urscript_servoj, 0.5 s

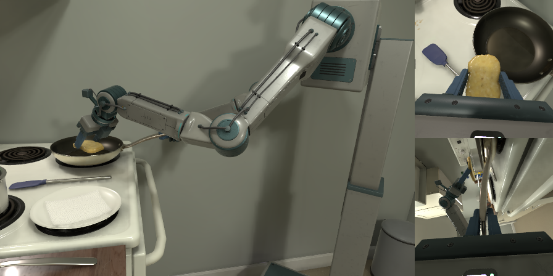R joints 45 -21 20 77 -73 164, 648 235 1002, -7 100 -7, -10 -8 -99, 12. L joints 25 37 75 44 -63 -14, 710 552 1039, 64 -4 -77, -6 -100 0, 59. Torso joints 931. Camera -91 1183 1363, 46 -84 -29, -86 -50 5
servoj([0.7890, -0.3592, 0.3431, 1.3513, -1.2697, 2.8565]) # right
rq_move(227) # right
servoj([0.4292, 0.6513, 1.3041, 0.7626, -1.1019, -0.2518]) # left
rq_move(118) # left
set_torso([0.931])

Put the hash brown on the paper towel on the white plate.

servoj([0.7862, -0.3586, 0.3467, 1.3570, -1.2727, 2.8542]) # right
rq_move(235) # right
servoj([0.1806, 0.8549, 1.4758, 0.6340, -1.0118, 0.3227]) # left
rq_move(121) # left
